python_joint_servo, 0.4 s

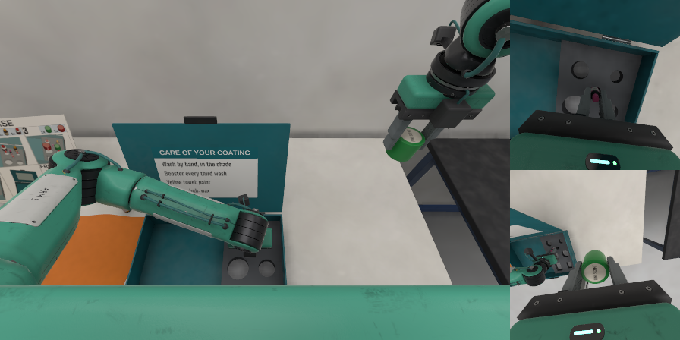R joints 131 62 -118 130 -70 85 -117, 421 -275 464, 0 0 -100, 0 -100 0, 47. L joints 61 19 -110 117 40 -82 108, 360 10 88, 20 -1 -98, 0 -100 1, 16. Torso joints 809. Base. Head 0 54. Camera 128 -2 789, 58 0 -82, 0 -100 0
right.servo_j([2.291, 1.076, -2.061, 2.270, -1.226, 1.487, -2.042])
right.gripper.move(0.047)
left.servo_j([1.059, 0.336, -1.911, 2.037, 0.700, -1.435, 1.883])
left.gripper.move(0.016)
torso.move(0.809)
base.move(0.000, 0.000, 0.000)
head.move(-0.002, 0.951)

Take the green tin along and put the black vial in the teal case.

right.gripper.move(0.039)
left.servo_j([1.051, 0.327, -1.914, 2.035, 0.693, -1.441, 1.892])
left.gripper.move(0.010)
